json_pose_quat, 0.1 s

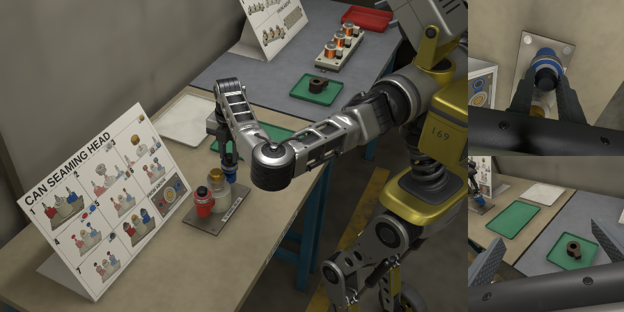R 373 -266 323, 50 80 -34, 86 -50 9, 110. L 331 417 132, 0 0 -100, -91 -41 0, 27. Base. Camera -478 1060 1004, 59 -48 -65, -64 -77 -1
{"right": {"position": [0.373, -0.266, 0.323], "rotation": [0.253, -0.696, -0.432, -0.515], "gripper": 0.110}, "left": {"position": [0.331, 0.417, 0.132], "rotation": [0.000, -0.840, 0.543, 0.001], "gripper": 0.027}, "base": [0.000, 0.000, 0.000]}

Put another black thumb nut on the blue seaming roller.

{"left": {"position": [0.331, 0.417, 0.130], "rotation": [0.000, -0.690, 0.724, 0.001], "gripper": 0.000}}
